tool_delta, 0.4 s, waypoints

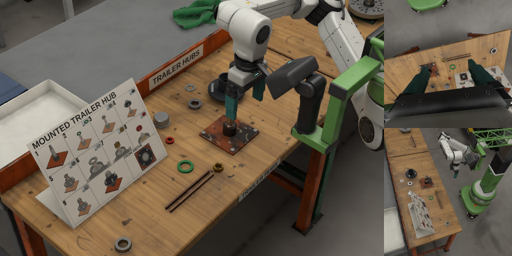R 137 897 1067, 0 100 0, -69 0 -72, 94. Base. Camera 1280, 0 68 74, 100 0 0

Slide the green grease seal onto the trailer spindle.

R500500500 B563496500
